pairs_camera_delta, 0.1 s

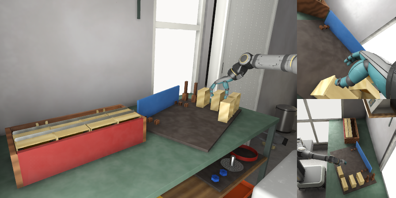R 366 -18 1024, -4 95 30, -81 -21 55, 54, tips 13 6 105, 20 73 105, 6 73 105. Base. Camera 428, 2 -95 -30

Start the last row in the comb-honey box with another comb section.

position x=+1 y=+0 z=+0 rotation rx=+0.0 ry=+0.0 rz=-0.1 grip=+1 thumb thumb_x=+0 thumb_y=+0 thumb_z=+0 index index_x=+0 index_y=+0 index_z=+0 middle middle_x=+0 middle_y=+0 middle_z=+0 | base forward=-17 left=-35 turn_left=+0.0
